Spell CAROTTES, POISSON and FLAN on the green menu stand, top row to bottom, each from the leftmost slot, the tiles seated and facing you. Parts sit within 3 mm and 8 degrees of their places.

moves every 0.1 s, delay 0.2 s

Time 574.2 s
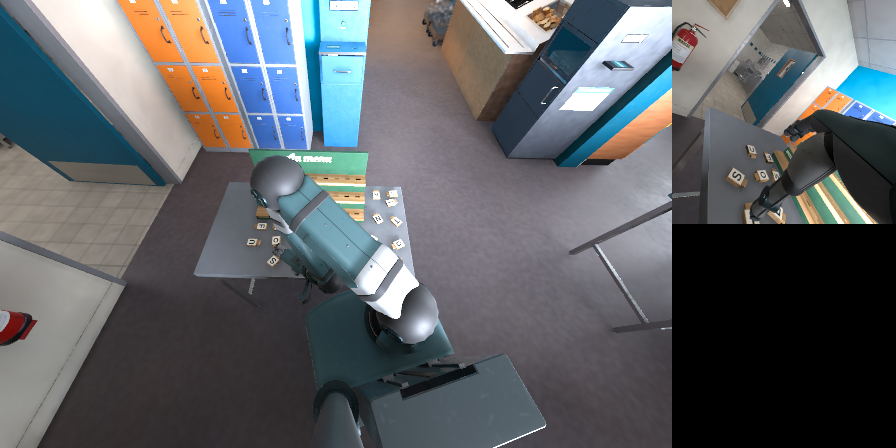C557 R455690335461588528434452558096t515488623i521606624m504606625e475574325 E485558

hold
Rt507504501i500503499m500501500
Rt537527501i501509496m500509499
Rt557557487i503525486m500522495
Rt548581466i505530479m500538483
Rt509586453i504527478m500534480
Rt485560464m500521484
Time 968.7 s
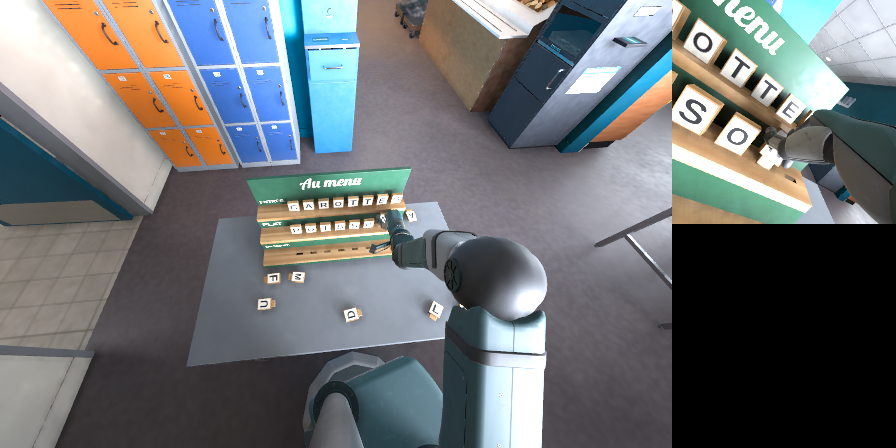C557 R549674368497588548513453587000t551564607i521543563m504550619e548564277 E570558

hold
R500502498505499498500
R499504495510498495500
R499506495511498494500
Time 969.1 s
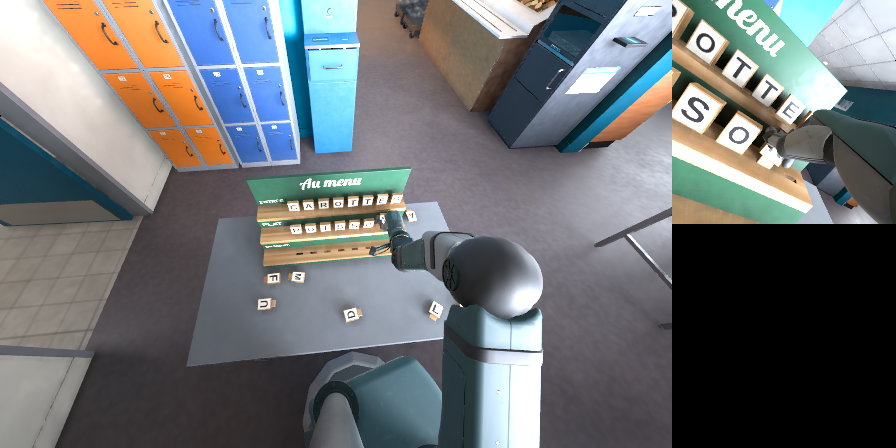C557 R549675368498586551512450586000t551564608i521543563m504550619e548564278 E570558

R499506496510498495500
R500505497507499496500
R500504498504499497500
R500503499502500499500
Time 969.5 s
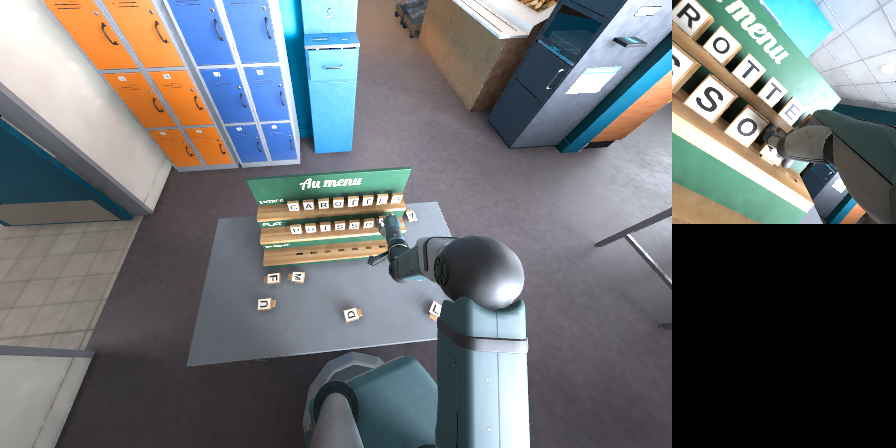C557 R548676366502579562505438578000t551564608i521543563m504550619e548570281 E570558

hold
hold
Rt503491505m500499501
Rt503490505m501498500
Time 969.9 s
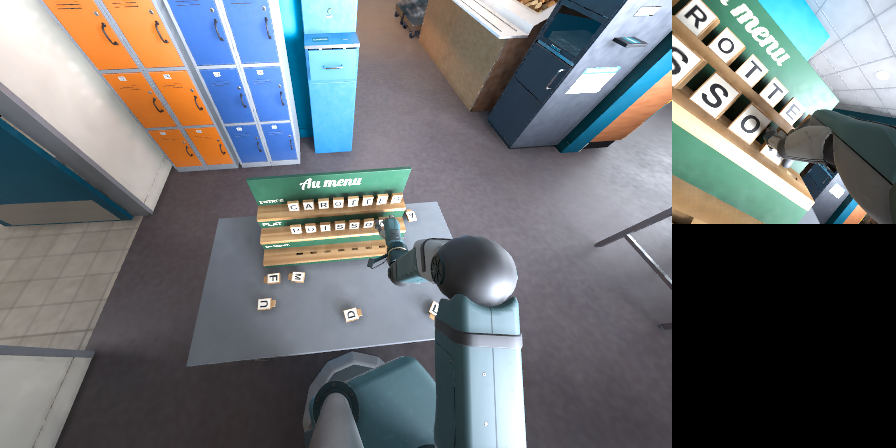C557 R548677366503577563505437577000t551564608i521543563m504550620e548571282 E570558

Rt503490505m501497500
Rt502489505m501498500
Rt502489504m500499501
Rt505489503m500502502
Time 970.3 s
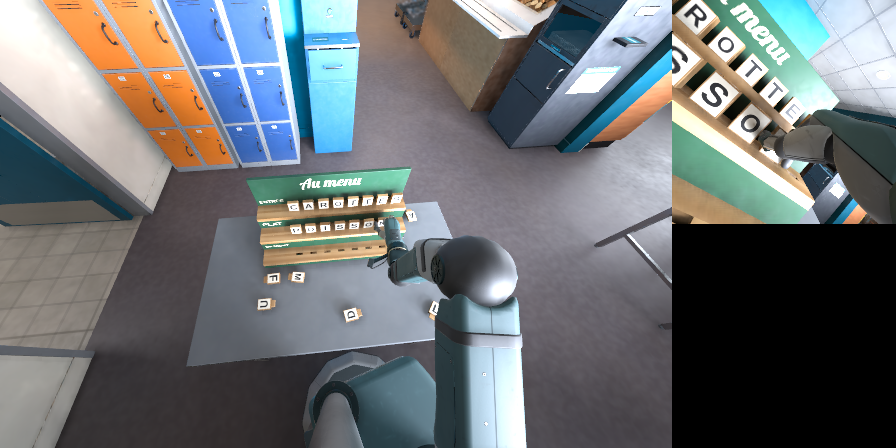C557 R548677366503577563505437577000t555553613i521543563m504548620e548571282 E570558

Rt506489501m499504502
Rt506489501m499505503
Rt505490501m499504502
Rt504491501m500501501
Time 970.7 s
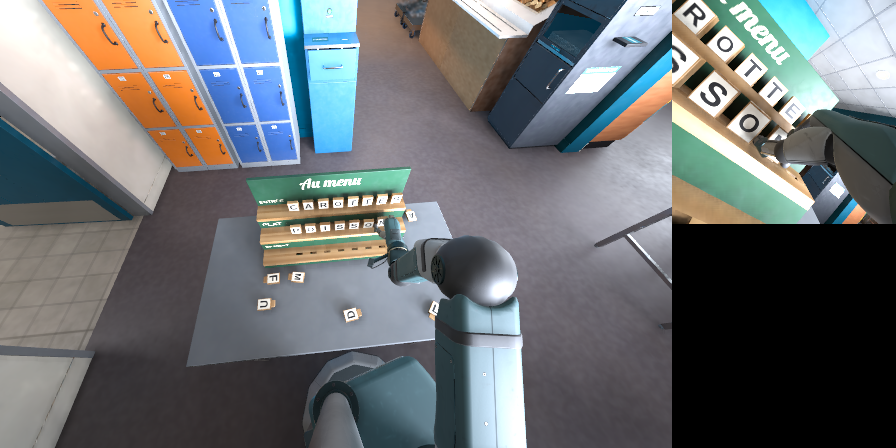C557 R548677366503577563505437577000t557544617i521543563m504552623e548571282 E570558

Rm500499499
Rt503494500
R499500498500500499500t503493501
R500498488498499497500t503494500
R501496478495499494500t502495500
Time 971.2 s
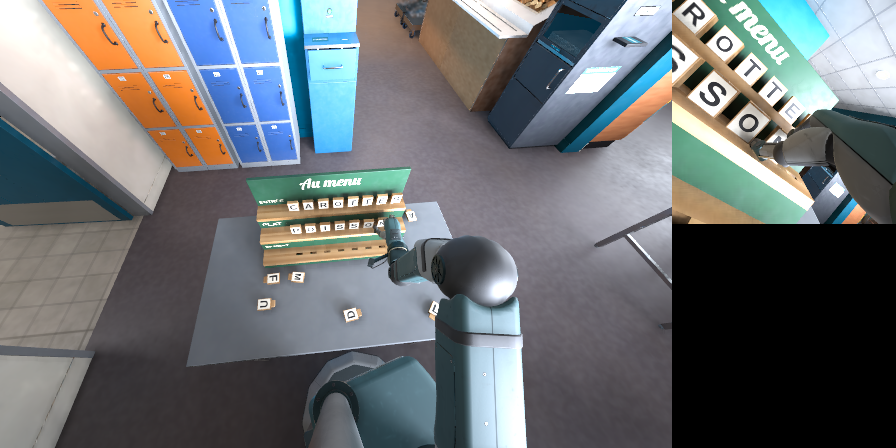C557 R549677366503577563505437577000t557540617i521543563m503553623e548571281 E570558

R503495472489497489500t500494501
R505494470484495484500t497496501
R505492473481492481500
R505492476479490480500m501500501
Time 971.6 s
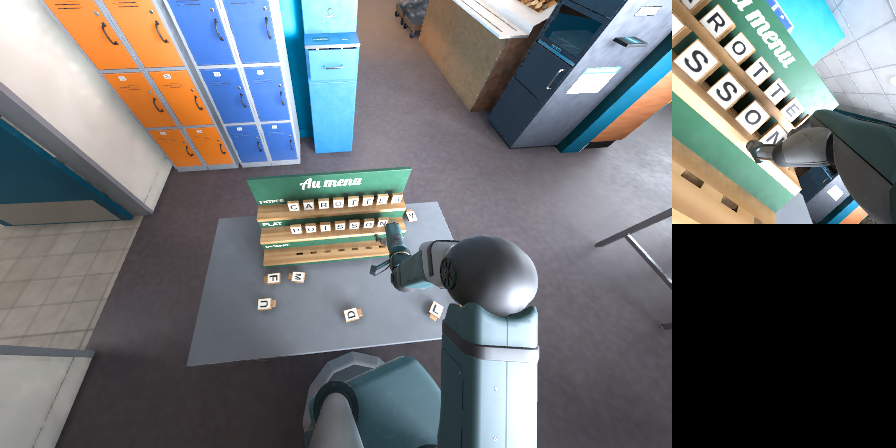C557 R550675355513584552493448585000t558534618i521543563m503552623e548561276 E570558

R504493481478488480500
R503493485478486481500
R502493489478485483500
R501493491479483484500
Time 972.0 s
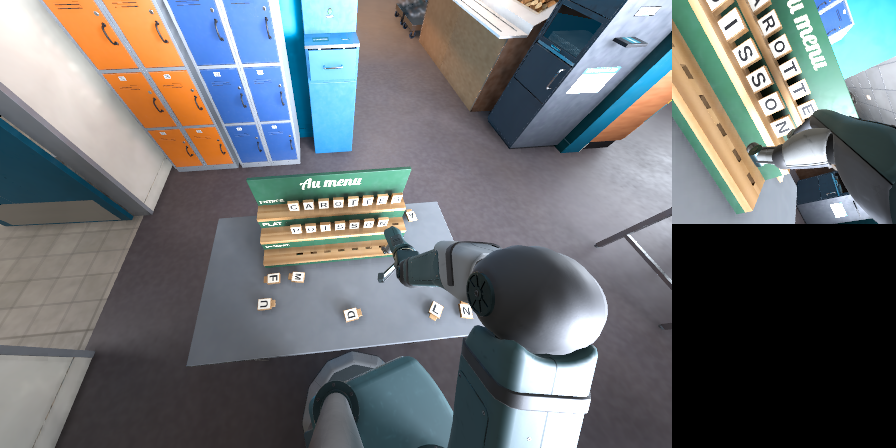C557 R552673346531590530467481592000t556533618i521543563m504553624e547550266 E570558

R500495493479482485500
R500496495479481486500
R499498497479480487500
R497500498480478489500
